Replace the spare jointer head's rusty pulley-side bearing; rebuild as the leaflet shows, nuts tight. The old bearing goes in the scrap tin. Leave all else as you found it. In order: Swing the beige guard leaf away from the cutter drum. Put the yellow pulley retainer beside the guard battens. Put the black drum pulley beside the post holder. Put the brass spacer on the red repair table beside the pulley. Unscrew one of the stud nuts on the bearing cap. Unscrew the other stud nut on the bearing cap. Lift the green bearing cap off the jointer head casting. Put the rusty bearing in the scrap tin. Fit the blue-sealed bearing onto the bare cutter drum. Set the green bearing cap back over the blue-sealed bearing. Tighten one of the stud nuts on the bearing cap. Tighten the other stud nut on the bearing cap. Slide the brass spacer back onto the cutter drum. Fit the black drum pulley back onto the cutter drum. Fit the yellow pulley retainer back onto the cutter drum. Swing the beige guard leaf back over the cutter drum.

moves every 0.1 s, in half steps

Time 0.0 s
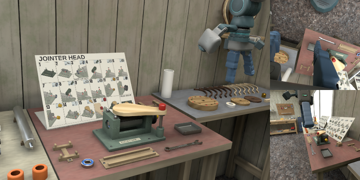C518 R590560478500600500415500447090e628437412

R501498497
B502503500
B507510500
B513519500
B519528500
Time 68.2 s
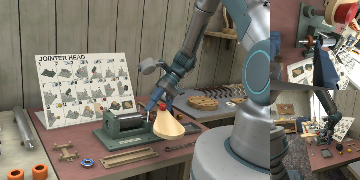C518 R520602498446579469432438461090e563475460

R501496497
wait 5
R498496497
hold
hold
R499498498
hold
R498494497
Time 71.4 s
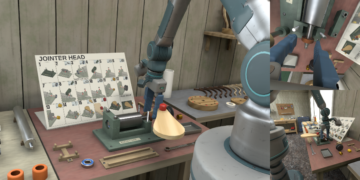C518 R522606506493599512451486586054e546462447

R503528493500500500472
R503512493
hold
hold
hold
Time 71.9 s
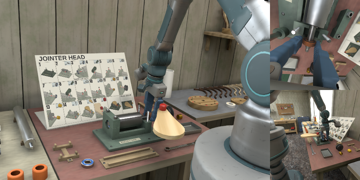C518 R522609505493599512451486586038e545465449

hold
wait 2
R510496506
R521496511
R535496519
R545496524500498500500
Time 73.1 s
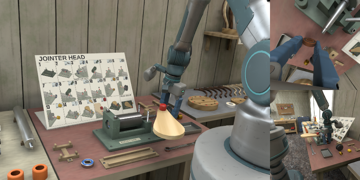C518 R540609510489599509422486561038e558465452

R553494483500416500500
R553494483500416500500
R551494484500416500500
R549494485499418498500
R546496484499426498500
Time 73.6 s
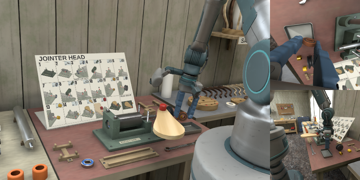C518 R554608506486599499402486487038e568464454

R534496487499446498500
R520496490499466498500
R509496495500484500500
hold
hold
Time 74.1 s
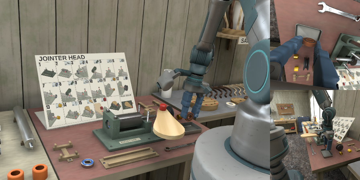C518 R560608504487599494410485459038e571465454

hold
hold
R496518505501500497500
R494536510
R495540508
R498528501
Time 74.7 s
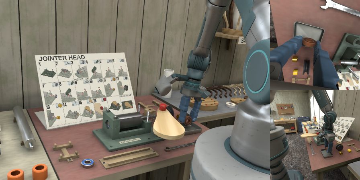C518 R559614506488599494410486459038e570470458

R501518497
R500514496502500499510
hold
R499500498
hold
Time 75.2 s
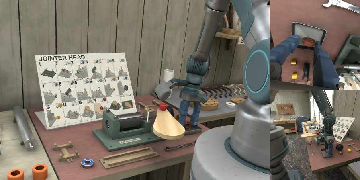C518 R559618506488599494410487459048e569472459

hold
hold
R498474497
R495448496
R495422496
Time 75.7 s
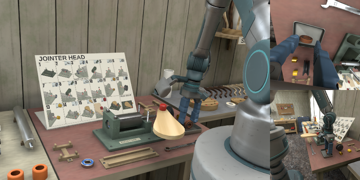C518 R558613506488599495410487459048e569468457

R497408495
R498402497
R498402497
R498400497
R498400497
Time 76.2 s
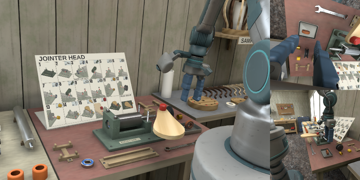C518 R558587506488599495410487459048e570453443

R492406491497502502500
R479420480494506501500
R447462455487516501500
R416504426478524502507
R399526413473530502500
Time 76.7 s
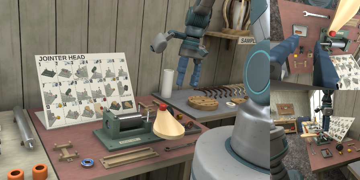C518 R547573497486598487406483471048e566446434

R398530412473532502500
R400530411473532502500
R397530410473532502500
R397530410474532504500
R396530411474532504500
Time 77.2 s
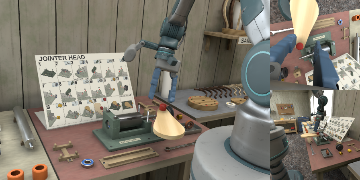C518 R520581473479593469402480505055e554448435

R397528413474532504500
R397530413473532505500
R397530413473534505500
R397530413474534504500
R398528414474532504500
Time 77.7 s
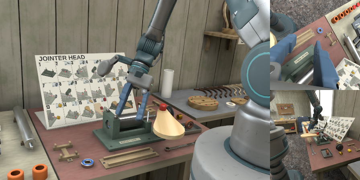C518 R492590450466583456409484539055e539454435

R398530414474532504500
R401532417474532504500
R410538423477530504500
R440556450486522504500
R472572477492510502500
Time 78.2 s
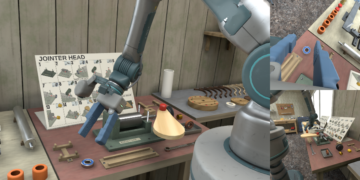C518 R468601430453573451423493563055e522465435

R494568494497504502500
R502552499
R504526500
hold
hold
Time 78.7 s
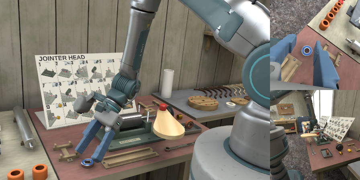C518 R467612430452572450424494565055e518475439

R502498499
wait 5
R503496501
hold
R503498501
hold
hold
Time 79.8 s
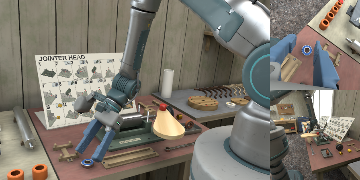C518 R467612430452572450424494565055e518475439

R499510503
R499524505501500502500
R499532505
R501530502
R505522497
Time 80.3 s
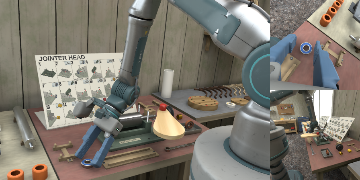C518 R466619431451572450424493565055e516481442

R507512496
R505504497
hold
R502500499500500500473
hold
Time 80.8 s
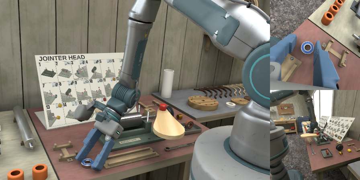C518 R467620431451572450424493565055e516482443

hold
R501500497
hold
hold
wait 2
R501470497
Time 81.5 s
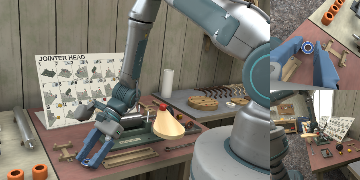C518 R467620431451572450424493565038e516482443

R502438499
R504412500501498502500
R510408506505492504500
R529426525515476514500
R548452546529462525500
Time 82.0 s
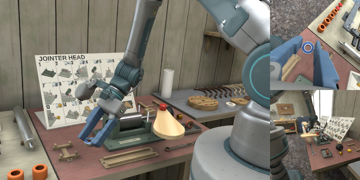C518 R470601433452573451420485558038e524465437

R560472557535456531500
R561478559536454530500
R560480557536452530500
R560478557538452529500
R561480559538452529500
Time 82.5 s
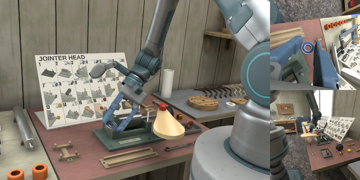C518 R485595449451575455415449508038e538461441

R560480557536452530500
R560480557536452530500
R560480557539452530500
R560478557539452530500
R558478558536454530500
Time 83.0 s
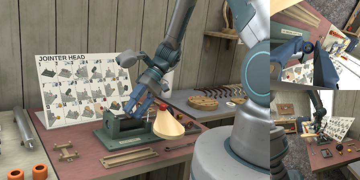C518 R502590466448575459442434452038e551459445

R557478557536452530500
R557480557538452529500
R557480557538452529500
R557478557538452529500
R559478556536454530500
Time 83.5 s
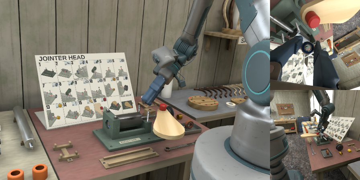C518 R517584482445574461491448415038e563460450

R558480554537454531500
R556480555539452530500
R556478555538452529500
R556482555538454529500
R554492552535458528500
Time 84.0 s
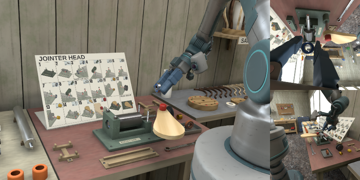C518 R533579498441571461542485410038e573466455

R537526534524470521500
R516560516512484509500
R503582505
R500588500503500501500
R501590497
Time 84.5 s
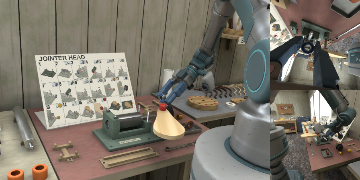C518 R539596503440569459556500417038e577481464

R500586496
R494568494
R489548493
R491522493
R498506497
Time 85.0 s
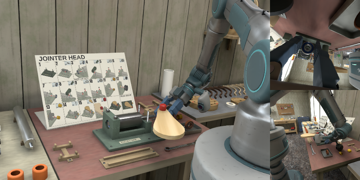C518 R537612502440569460556500417038e576492469

hold
R501496497
hold
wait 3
R498496497
hold
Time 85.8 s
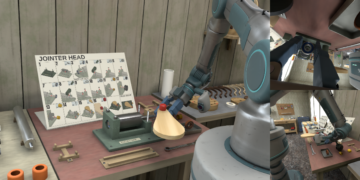C518 R537612502440569460555500417038e576492469

hold
R498498497
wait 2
R498496497
R494496494
R490496492502498499500
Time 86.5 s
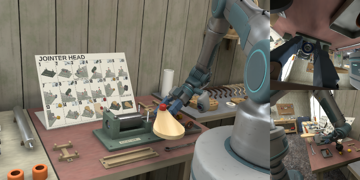C518 R537612502440569460555500417038e575492469

R489496490
R489496490
R490496492
R490498492
R490498492
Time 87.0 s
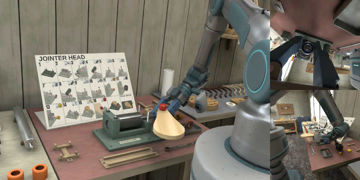C518 R534612500441570460556500417038e573490468

R490496492
R489496493
R488498491
R489498490
R490496492
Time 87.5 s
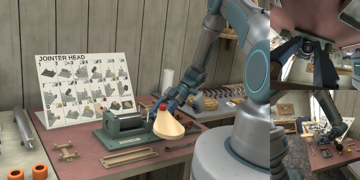C518 R531612499440570460556501417038e572490468

R490498492
R490498492
R489498490
R488498491
R488498491
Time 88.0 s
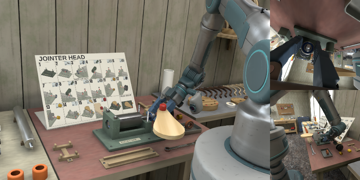C518 R529612497440570460556501417038e570489468

R490498492
R490498492
R490498492
R489498490
R490498492
